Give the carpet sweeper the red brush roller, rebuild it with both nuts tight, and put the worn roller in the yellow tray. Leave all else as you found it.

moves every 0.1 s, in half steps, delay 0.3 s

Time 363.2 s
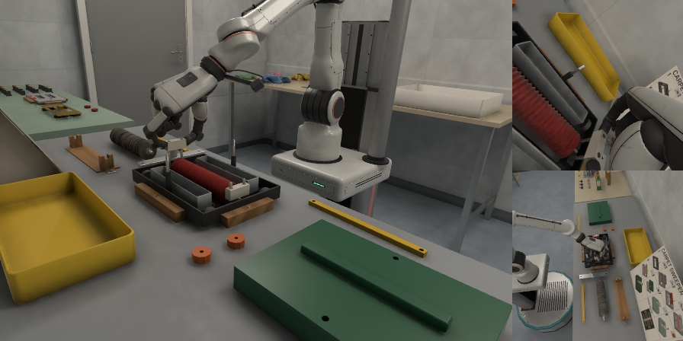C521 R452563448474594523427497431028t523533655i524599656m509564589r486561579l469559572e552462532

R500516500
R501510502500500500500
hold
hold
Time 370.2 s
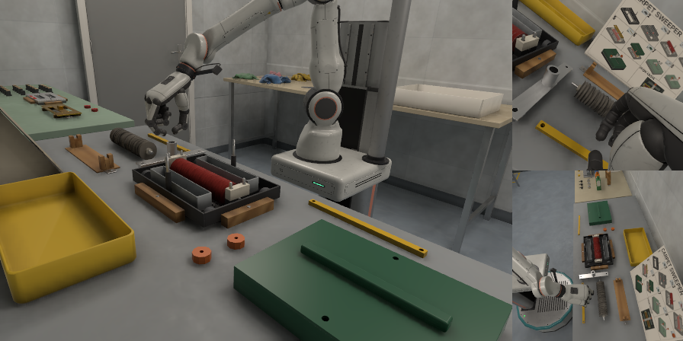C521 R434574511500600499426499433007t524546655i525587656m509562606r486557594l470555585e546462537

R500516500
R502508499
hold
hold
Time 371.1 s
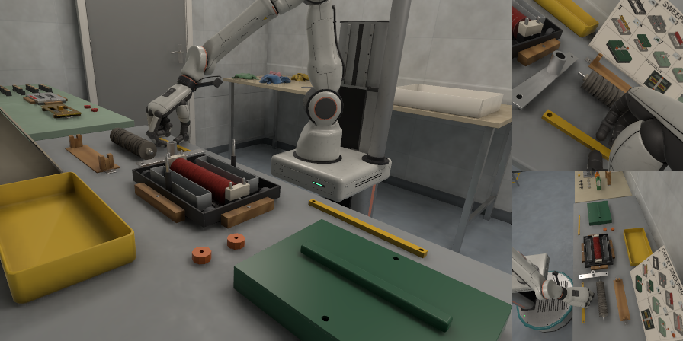C521 R434583511500600499426499433007t524546655i525587656m509562606r486557594l470555585e542462537

R501502502t501502498i501496498m500500499r500500499l500500499
Rt501506496i501493496m500500495r500500496l501500496
Rt501510495i502491495
Rm500500495r500500496l501501496
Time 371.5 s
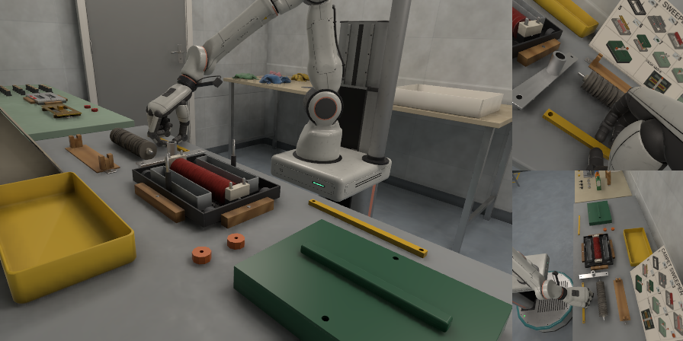C521 R434583511500600499426499433001t525550655i526583657m509561605r486557594l470555585e542462537

R500492500i502491497m500500495r500500496l501501496
R500482500r500500496
R502468499i501491496m500500496r500501496l500501497
R502454499m500500496r499501496l500501497
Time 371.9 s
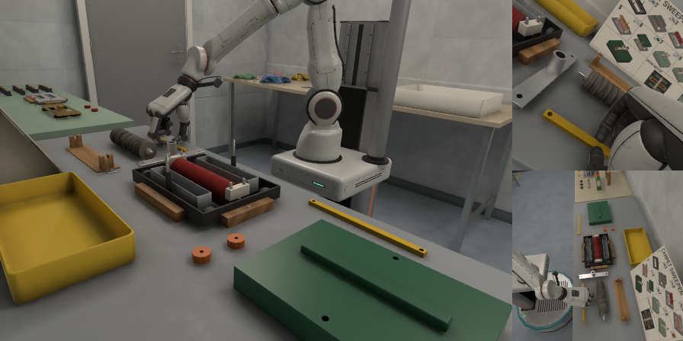C521 R434583511500600499426499433000t525552653i526582656m509562599r486557589l470556580e542462537

R500444500
R501442502m500500496r500501496l500501497
R501456502
R500480500m500501497r500502498l500501498
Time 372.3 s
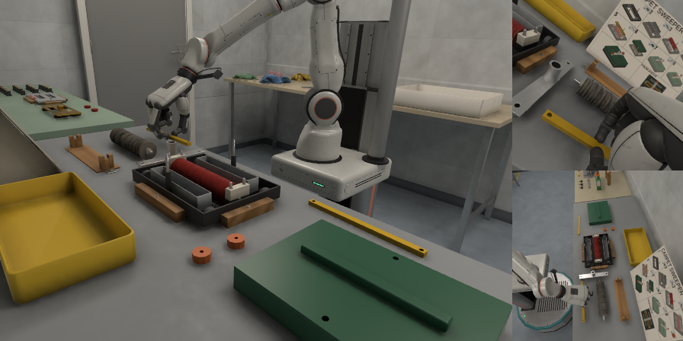C521 R434575511500600499426499433000t524551654i526581656m509562594r486557584l470558576e546462537

hold
Rm500502499r499502499l500501499
hold
R511488478
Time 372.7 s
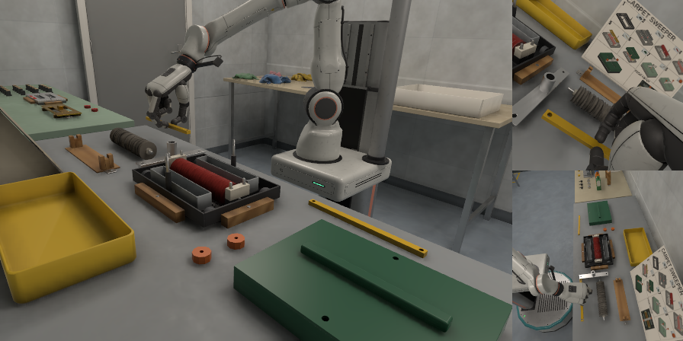C521 R434568511500600499426499433000t524551654i526581656m509562590r486559580l469559573e550462537

R525472443
R536462415
R540460407
R540460407
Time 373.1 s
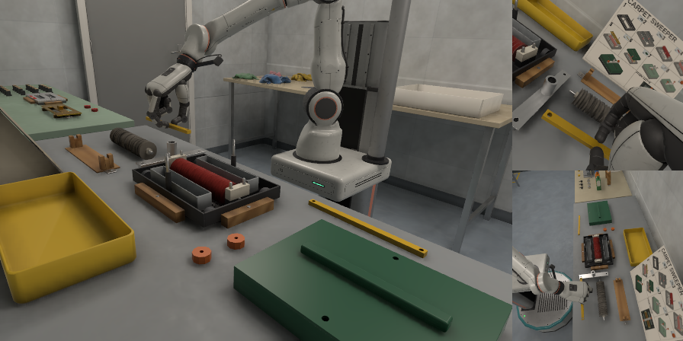C521 R436566508500600499426499433000t524551654i526581656m509564589r486560580l469560572e551461537

R540462407
R540468404
R540478404
R539488403
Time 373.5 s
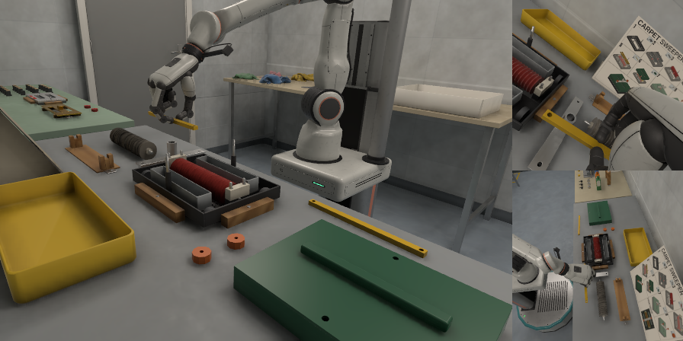C521 R444558488500600500425500433000t524551654i526581656m509564589r486560580l469560572e560461538

R541492402
R542494403
R542496403497502500500
R543498402
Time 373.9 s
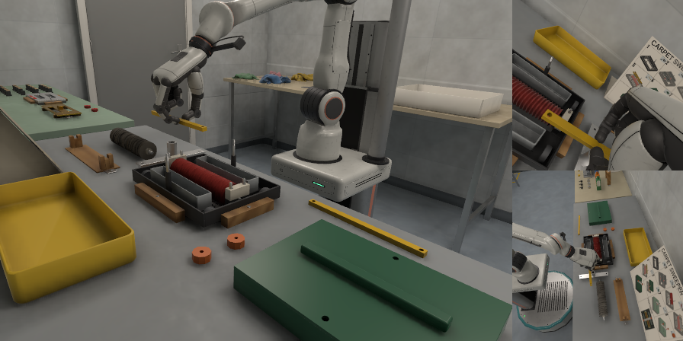C521 R455554463500600501425500433000t524551654i526581656m509564589r486560580l469560572e562462540

R541498402
R540500404
R542500403
R538512411
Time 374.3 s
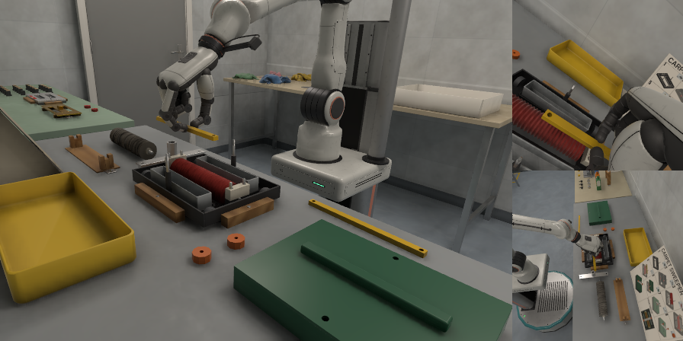C521 R463553445500600501425500434000t524551654i526581656m509564589r486560580l469560572e558461539

R531530425
R522544451
R508546481
R502538499
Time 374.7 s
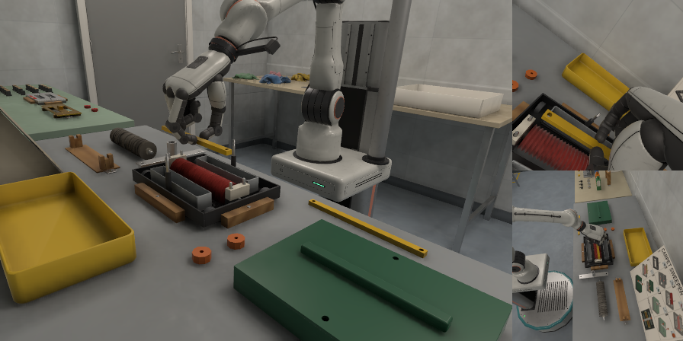C521 R471555424500600501425500434000t524551654i526581656m509564589r486560580l469560572e552462531

R499518506498500501500
R499502506
hold
hold
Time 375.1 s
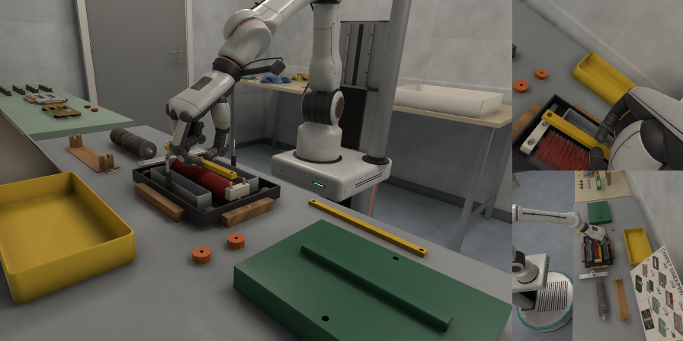C521 R473564419500600500425500434000t524551654i526581656m509564589r486560580l469560572e548462525

hold
hold
R498498504
hold
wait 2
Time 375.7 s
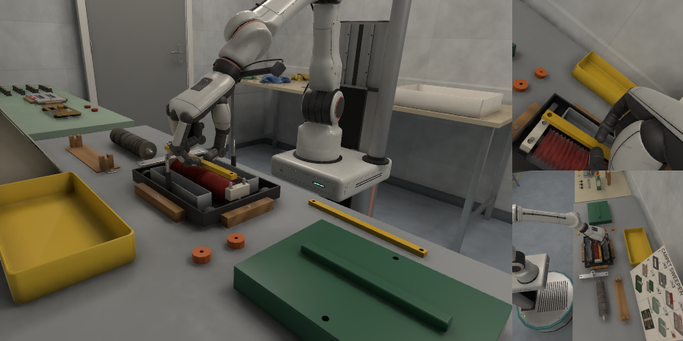C521 R473564420499600500425500434000t524551654i526581656m509564589r486560580l469560572e549462526

R500506503
R500512503
R500516503
R501514502
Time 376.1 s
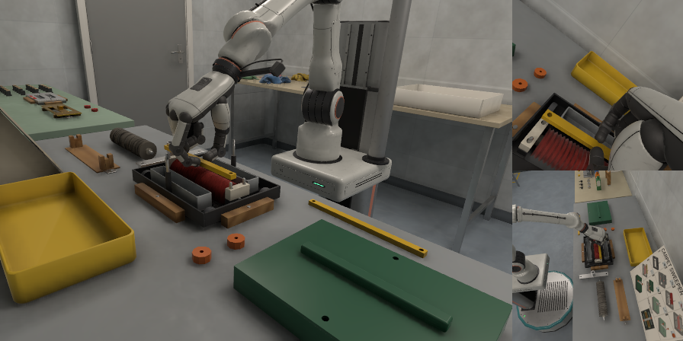C521 R473564420499600500425500434000t524551654i526581656m509564589r486560580l469560572e549462526

R501514502
R500514503
R500508503
hold
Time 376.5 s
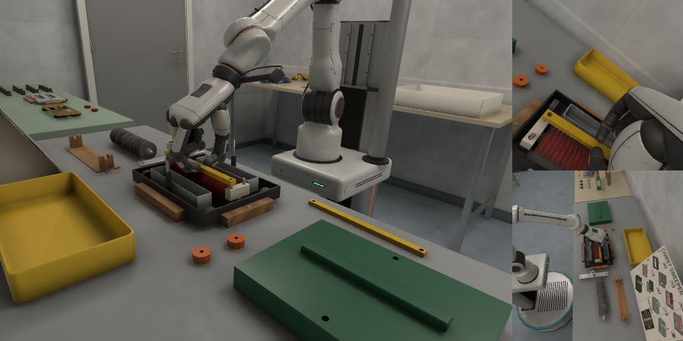C521 R473568420499600500425500434000t525551654i526581656m509564589r486560580l469560572e548463525

hold
Rt501504499i501495498
Rt500499500i500499500
Ri500501500
Rt500499500i500502500
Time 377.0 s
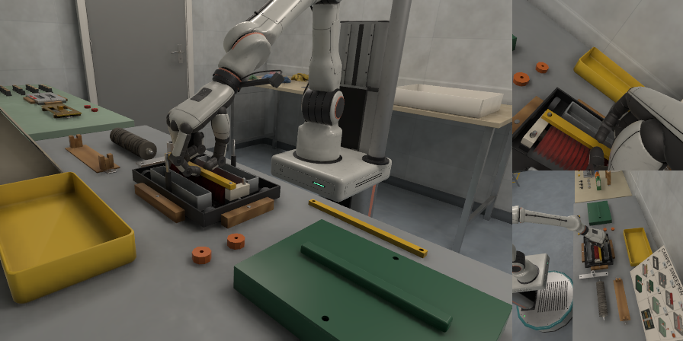C521 R473569420499600500425500434000t525551654i526581656m509564589r486560580l469560572e547463524

Rt500498500i500503500
Rt500497500i500503500
hold
Rt500499500i499502500m500499505r500498503l500499502
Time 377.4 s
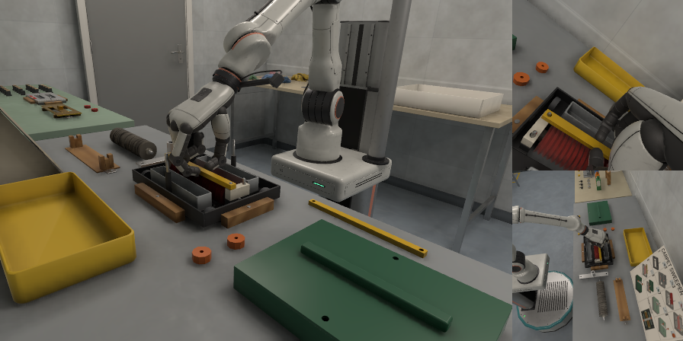C521 R473570420499600500425500434003t525549654i526583656m509564589r486560580l469560572e547463524

Rm500498510r500497509l501497507
Rm500497511r500498508l501498504
R500480500m499500508l501498507
R501448502m500499504r500500503l501499506
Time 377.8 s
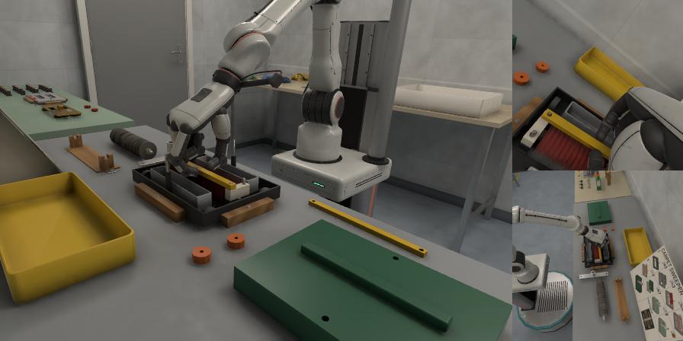C521 R473570420499600500425500434006t524547654i525586656m509562595r486558584l469558575e547463524

R517428496m500500503r500500503
R543426486t500499501m500501503r500500503
R566446476502500499500r500500503l500500501
R585474468
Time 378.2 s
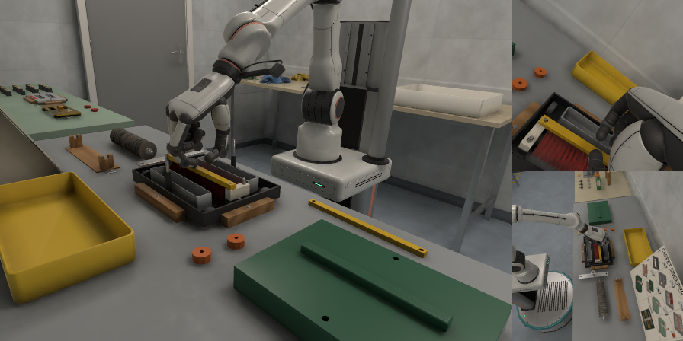C521 R473563420499600500425499434006t524547654i525587657m509561602r486557590l470556583e549462526

R594496466m500500501
R597506464r500500501
R596510465
R594518466500498497500
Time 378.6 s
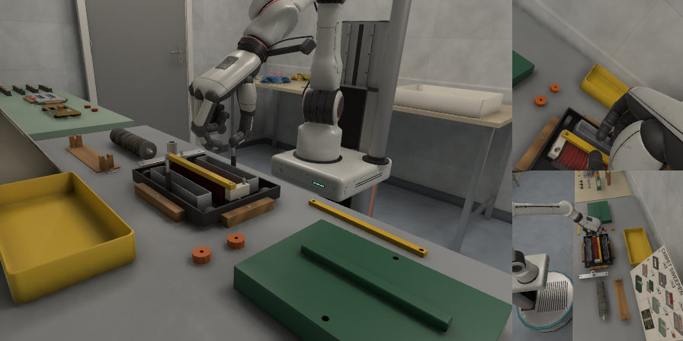C521 R491554413499600500424499434007t524546655i525587657m509562605r486557593l469556584e553462530

R594522466
R594524464
R591522466
R591524466
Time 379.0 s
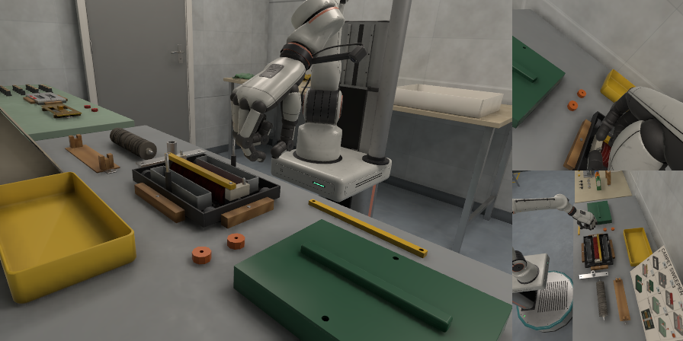C521 R510556406499600501425500434007t524546655i525587657m509562605r486557594l469556584e554462529

R594524466497498497500
R594524466
R590524467
R585528468
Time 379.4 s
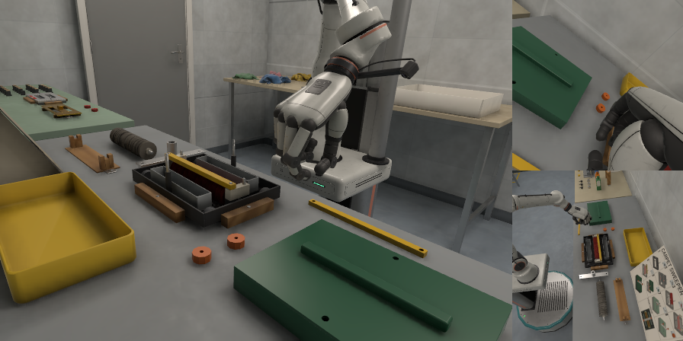C521 R530562398499600501425500434007t524546655i525587657m509562605r486557594l469556584e555463522

R568534475
R544540484
R523534494
R509516498
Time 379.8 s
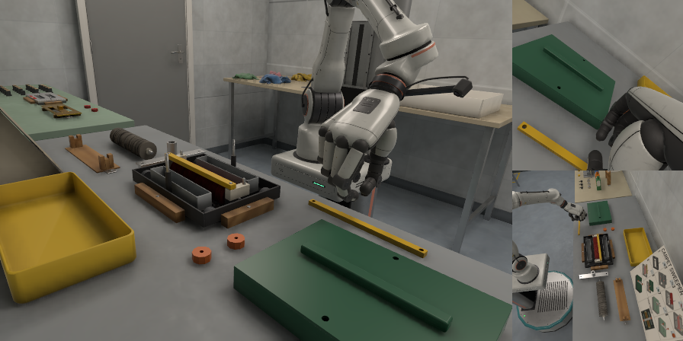C521 R550568391499600500425499434007t524546655i525587657m509562605r486557594l469556584e559465513

hold
hold
hold
hold
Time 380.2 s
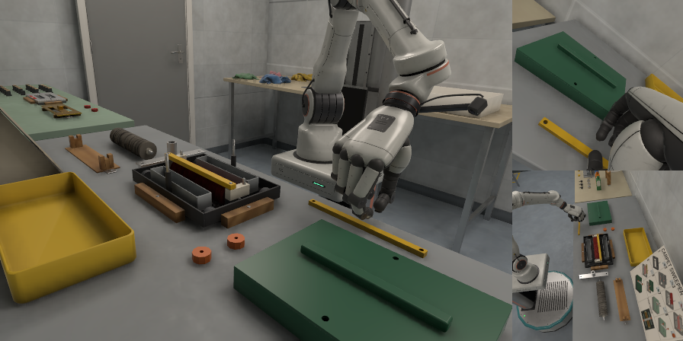C521 R555574389500600500425500434007t524546655i525587657m509562605r486557594l469556584e561466508

hold
R498496501
hold
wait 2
R498514501500504500500
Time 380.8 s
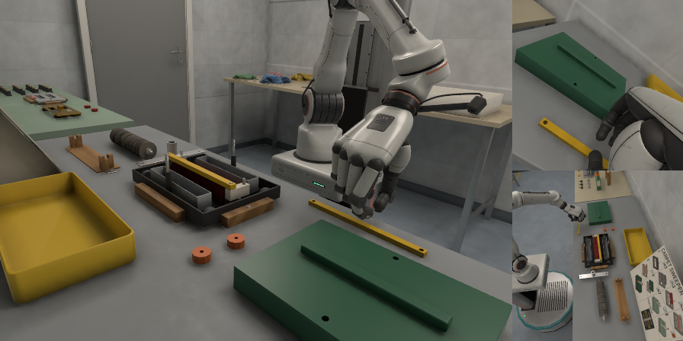C521 R555574389500600500425500434007t524546655i525587657m509562605r486557594l469556584e561466508

R497530500500506500500
R498536501500504500500
R500530503500502500500
R500524503
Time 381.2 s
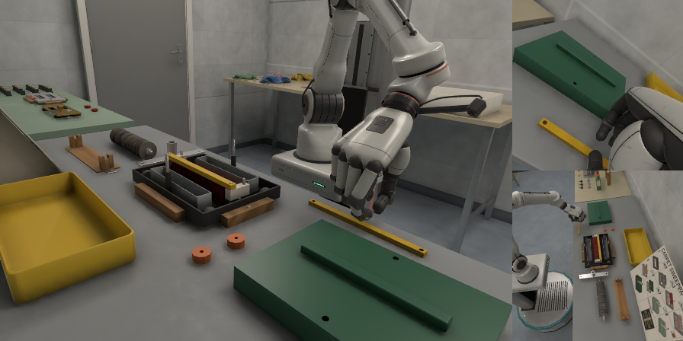C521 R554576389500600500424500435007t524546655i525587657m509562605r486557594l469556584e561466508

R498518501
R498508501
hold
R500500503i500501501
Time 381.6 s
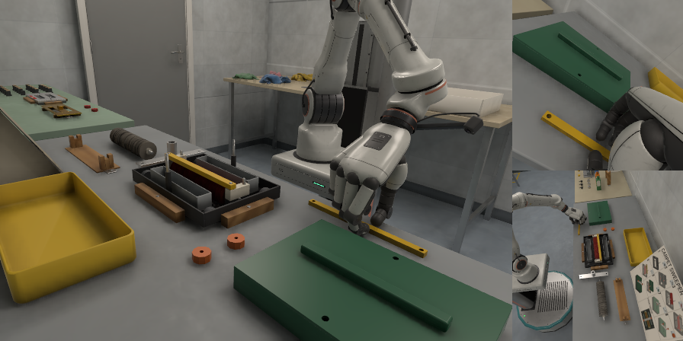C521 R554582389500600500423500436007t524546655i525587657m509562605r486557594l469556584e562468504

hold
Rt500503500i500498501
Rt500505500i500496501
Ri500495500
Rt500504500i501495500
Rt500499500i500499500
